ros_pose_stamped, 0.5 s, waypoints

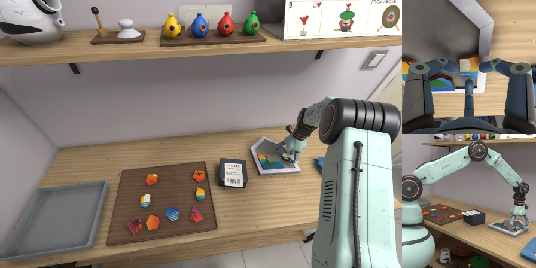R 512 -304 32, 0 0 -100, -58 -82 0, 38, tips 0 -28 132, 24 15 132, -21 13 131. Base. Head -8 45. Camera 54 199 717, 70 -10 -71, -14 -99 0
pose: {position: {x: 0.5117, y: -0.3039, z: 0.0319}, orientation: {x: -0.953, y: 0.303, z: 0.000, w: 0.001}}
gripper: {position: 0.0376}
thumb: {thumb_x: 0.0000, thumb_y: -0.0282, thumb_z: 0.1324}
index: {index_x: 0.0235, index_y: 0.0147, index_z: 0.1322}
middle: {middle_x: -0.0211, middle_y: 0.0126, middle_z: 0.1312}
base: {forward: 0.0000, left: 0.0000, turn_left: 0.000}
head: {pan: -0.139, tilt: 0.786}

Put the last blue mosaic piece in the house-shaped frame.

pose: {position: {x: 0.5016, y: -0.2728, z: 0.0910}, orientation: {x: -0.970, y: 0.242, z: -0.001, w: 0.001}}
gripper: {position: 0.0551}
thumb: {thumb_x: 0.0000, thumb_y: -0.0350, thumb_z: 0.1364}
index: {index_x: 0.0313, index_y: 0.0178, index_z: 0.1373}
middle: {middle_x: -0.0312, middle_y: 0.0177, middle_z: 0.1372}
base: {forward: -0.0001, left: 0.0000, turn_left: 0.000}
